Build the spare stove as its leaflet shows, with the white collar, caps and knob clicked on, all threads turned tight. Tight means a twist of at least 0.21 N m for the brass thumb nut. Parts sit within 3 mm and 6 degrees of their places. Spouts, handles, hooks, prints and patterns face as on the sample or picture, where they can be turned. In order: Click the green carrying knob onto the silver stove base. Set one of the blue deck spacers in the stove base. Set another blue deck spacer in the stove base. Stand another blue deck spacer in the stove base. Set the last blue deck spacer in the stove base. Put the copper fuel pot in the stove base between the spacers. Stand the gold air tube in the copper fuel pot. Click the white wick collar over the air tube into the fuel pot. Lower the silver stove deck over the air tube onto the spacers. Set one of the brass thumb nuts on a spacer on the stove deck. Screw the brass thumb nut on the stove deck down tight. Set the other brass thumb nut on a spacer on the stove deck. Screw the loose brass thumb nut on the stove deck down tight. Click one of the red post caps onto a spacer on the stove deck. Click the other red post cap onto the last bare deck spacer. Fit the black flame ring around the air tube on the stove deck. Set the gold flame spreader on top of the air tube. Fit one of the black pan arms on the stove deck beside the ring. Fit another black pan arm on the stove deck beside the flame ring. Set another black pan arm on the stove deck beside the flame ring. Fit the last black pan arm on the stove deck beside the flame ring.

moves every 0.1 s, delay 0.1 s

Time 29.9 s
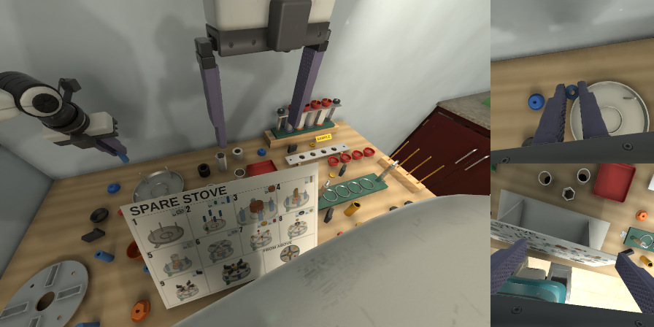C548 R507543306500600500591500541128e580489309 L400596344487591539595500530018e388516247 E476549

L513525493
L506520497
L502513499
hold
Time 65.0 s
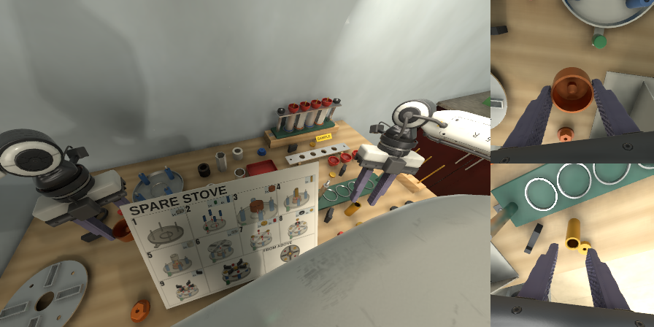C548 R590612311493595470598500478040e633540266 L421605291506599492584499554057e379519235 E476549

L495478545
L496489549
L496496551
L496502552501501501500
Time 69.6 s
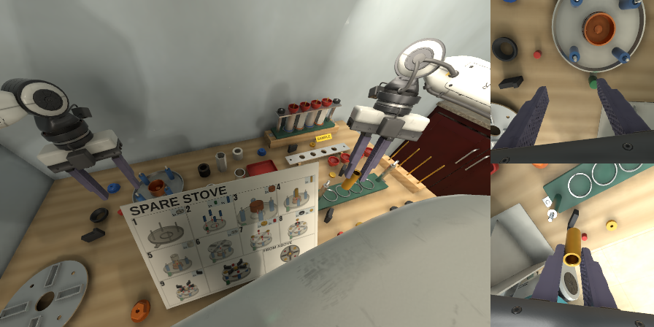C549 R568586316490595471593499464023e626532285 L409600306505599490590500544070e382520240 E476549

R448493514500511501500 L483501445497505499500
R447493515501511501500e476482533 L482501446497505499500e481500453
R446493516501511501500e473481531 L482501446498505499500e484501451
R447494515501511501500e470483530 L481502447498505499500
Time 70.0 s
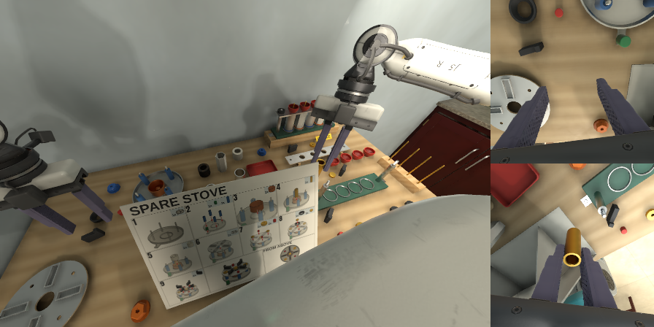C549 R545583323485595473586499449023e615525301 L402600282505599488593500536070e373520218 E476549

R447495513501512501500e468486528 L479507449498504500500
R446495513501512501500e467487526 L479513454498503500500
R446497512500512501500e465488524 L483526465
R446499510500512501500e462489522 L488537477499501500500
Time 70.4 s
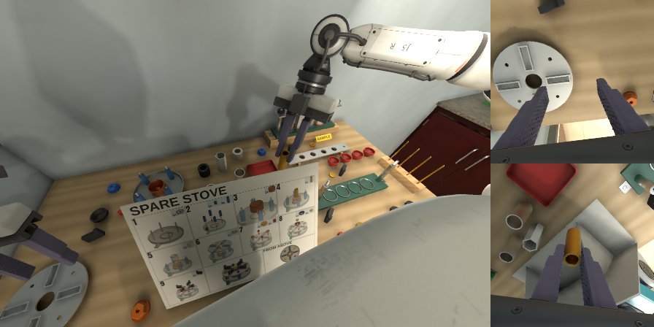C548 R521580328480595476576499435023e599518313 L393604261505599486595500531070e370526198 E476549

R446500510501512501500 L493539487
R445500509501512501500 L496535493
R445501507501512501500 L497525497
R445503506500512501500 L498515499
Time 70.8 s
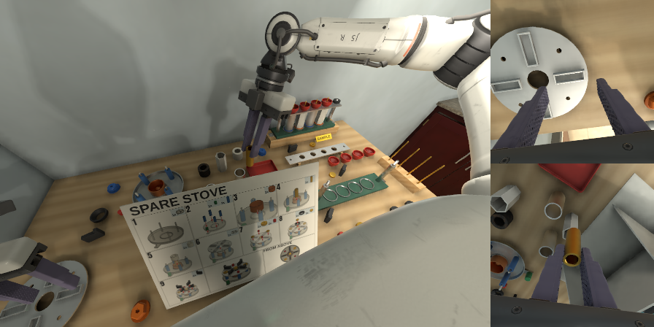C548 R497580332476595480563499422023e581515321 L390620255505599485595500531070e370530197 E476549

R446503505500513501500e457492509 L500507500
R446504504501513500500
R445505503501513500500
R445506502501513501500
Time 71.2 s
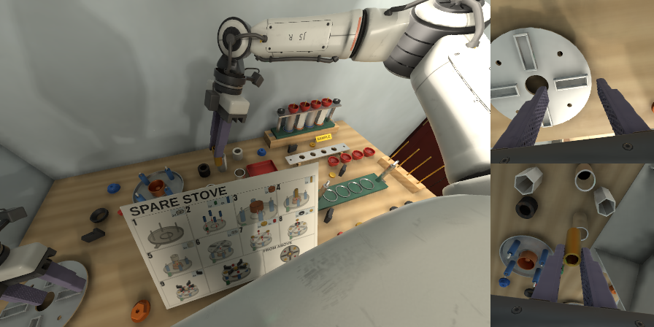C548 R472582333474595485547499412023e560513324 L390623255504599485595500531070e370530197 E476549

R446507502501513501500
R446507502501513501500
R446507501501513501500
R447508501501512501500
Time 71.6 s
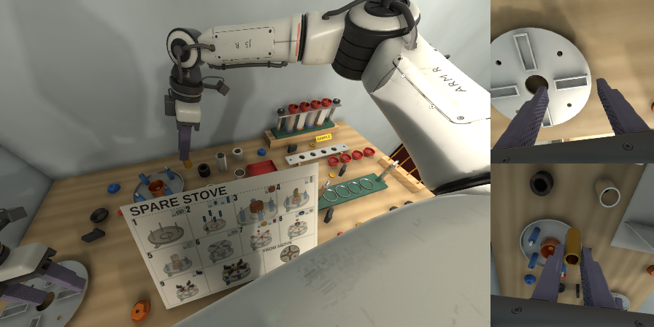C548 R448585333471595490529499404023e538514322 L390623255504599485595500531070e370530197 E476549

R448510502501512501500
R450513502501512501500
R457521502502511500500
R466529502502508500500
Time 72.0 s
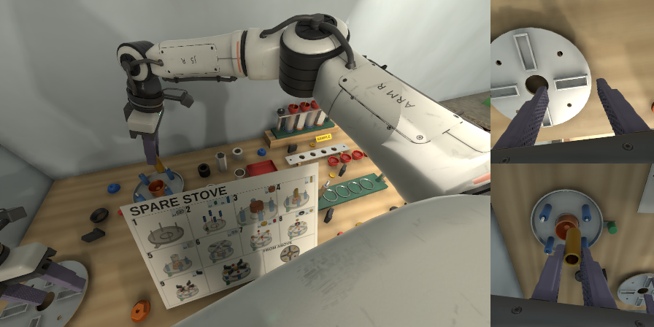C548 R426590332470595495511498401023e516521314 L390623255504599485595500531070e370530197 E476549

R477535503501505501500
R488538504501503501500
R495537504
R499532502501501500500
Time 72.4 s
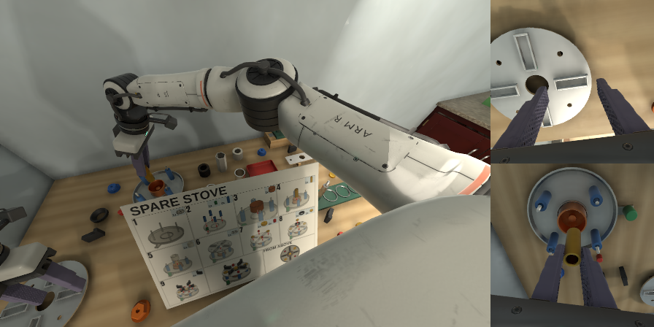C548 R417606332469595498504499400023e507531309 L390623255504599485595500531070e370530197 E476549

R500523501
R501514501
R501506500
hold
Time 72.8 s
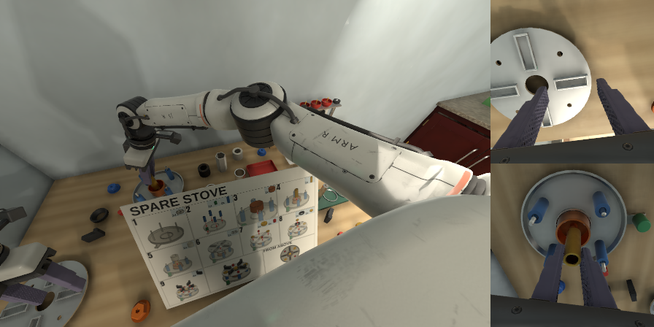C548 R417615333469595499504500400023e507536308 L390623256505599485595500531070e370530197 E476549

hold
R500502501
R500505502
R500507501500499501500
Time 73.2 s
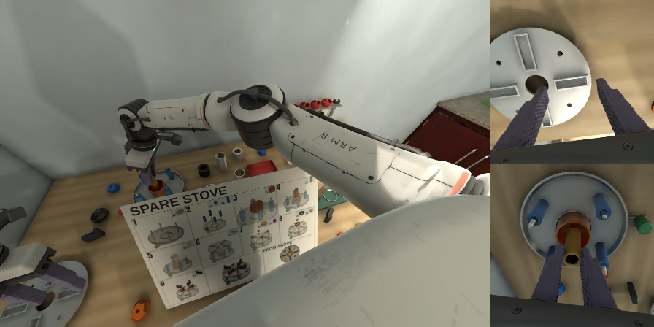C548 R417616333469595499504500400023e506537308 L390623255505599485595500531070e370530197 E476549

R500508501
R500508500500500500500
R500507500
hold
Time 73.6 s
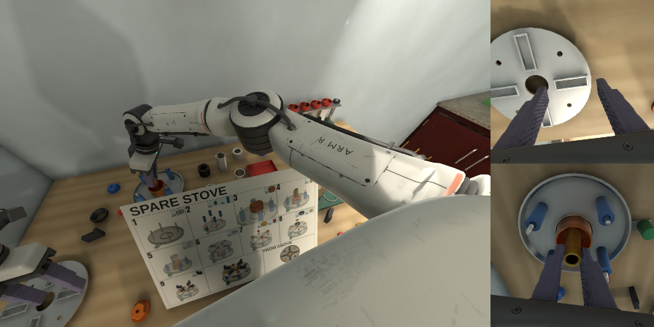C548 R417619333469595499504500400023e506539307 L390623255505599485595500531070e370530197 E476549

hold
R500501500500500500510
hold
hold
hold
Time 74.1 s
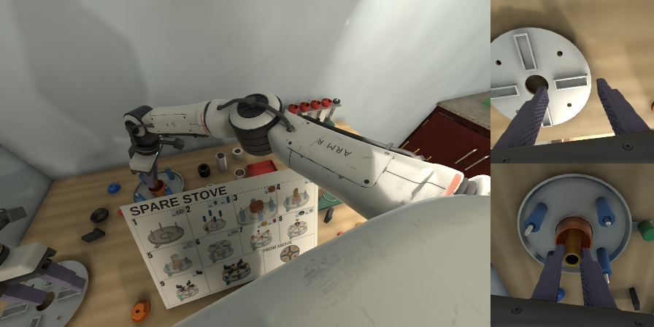C548 R417620333469595499504500400033e506539307 L390623256505599485595500531070e370530197 E476549

R500499500
R500493500
R501484501
R503471501500498499500
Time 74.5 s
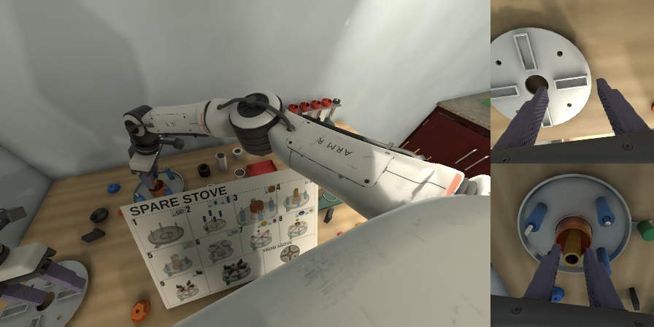C548 R417618333469595499504500400033e507537308 L390623255505599485595500531070e370530197 E476549

R506461503500496499529
R514465507500490497500
R523475512500485494500
R526487514501483494500
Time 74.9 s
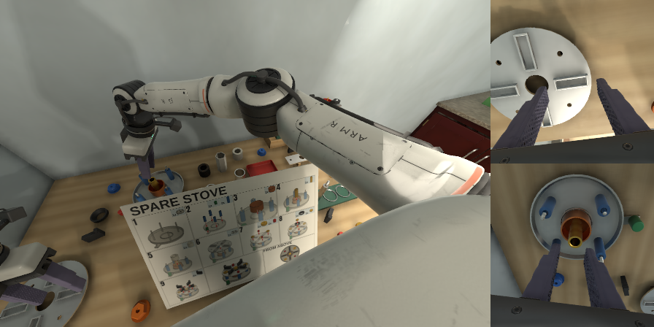C548 R422603336473596496515500401056e509529310 L390623256505599485595500531070e370530197 E476549

R527497513502482494500
R527501514502482494500
R527501515502482494500
R527501514503482494500
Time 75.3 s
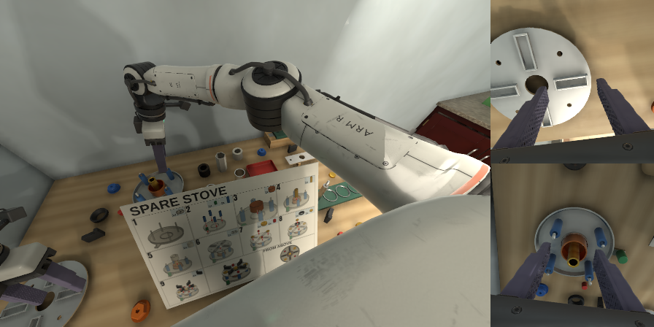C548 R433601342483598493542500409062e511529311 L390623256505599485595500531070e370530197 E476549

R527501514503482494500
R527500515504482495500
R527500516504482495500
R526500516504482495500e510492505
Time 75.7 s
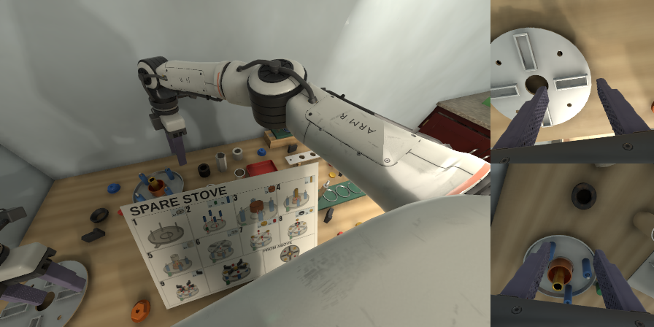C548 R445601349493600495565501424062e515528314 L390623256505599485595500531070e370530197 E476549

R526500516505482495500e512491507
R526500516505482496500
R526500516505482496500
R526500516505483497500
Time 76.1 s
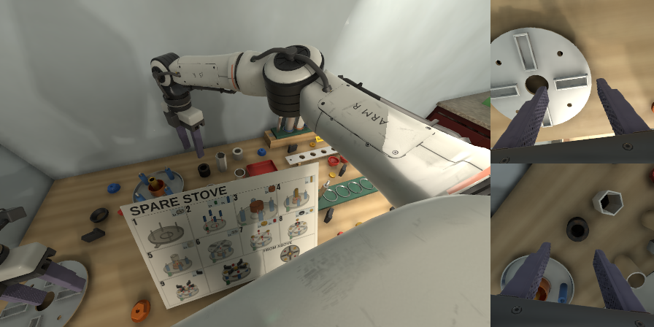C548 R457601356500600501584500445062e522524318 L390623256505599485595500531070e370530197 E476549

R525500516505483497500
R525500517506482497500
R524500516506482498500
R525499516506483498500
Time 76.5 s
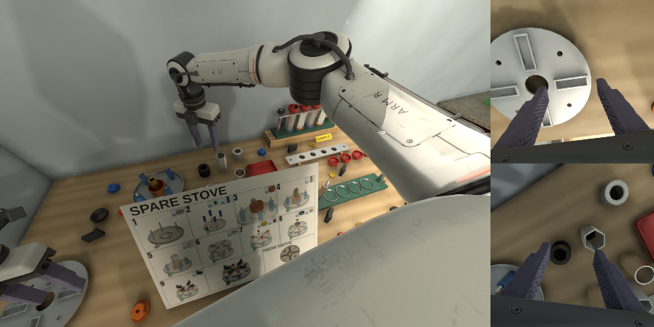C548 R468601363503599510595500470062e533521322 L390623256505599485595500531070e370530197 E476549

R525499517506483499500
R524500517506482499500
R523500516506482499500
R523500516506482500500
